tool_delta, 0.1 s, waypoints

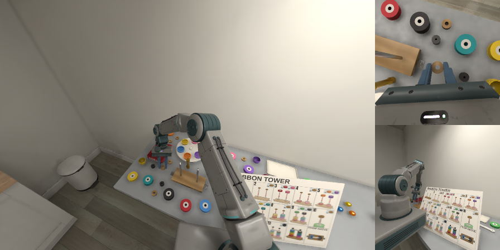R -145 720 468, 0 89 -46, -100 0 -1, 27. Base. Camera 779, 0 65 76, 100 0 0

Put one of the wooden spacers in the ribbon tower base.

R536451437519501462474 B500500500
